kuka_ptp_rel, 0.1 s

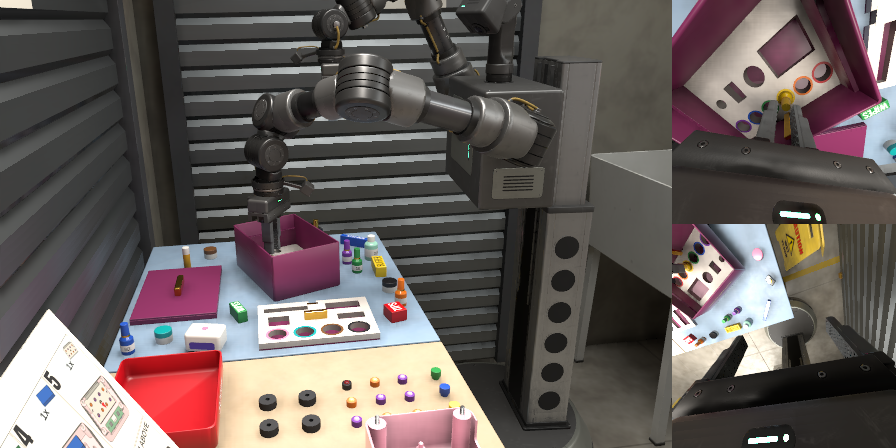R joints 158 -4 -138 97 -25 61 -161, 456 -34 329, 0 0 -100, 0 -100 0, 110. L joints 113 22 -124 82 -68 24 126, 602 245 85, 0 0 -100, 39 92 0, 19. Torso joints 625. Base. Camera 500 1444 553, -3 -94 -33, -100 4 -2

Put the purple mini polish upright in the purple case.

R: PTP_REL {A1 -0.07, A2 -0.05, A3 0.00, A4 -0.03, A5 0.00, A6 -0.04, A7 0.01}
L: PTP_REL {A1 1.35, A2 0.80, A3 1.44, A4 4.49, A5 -0.53, A6 -0.54, A7 2.84}
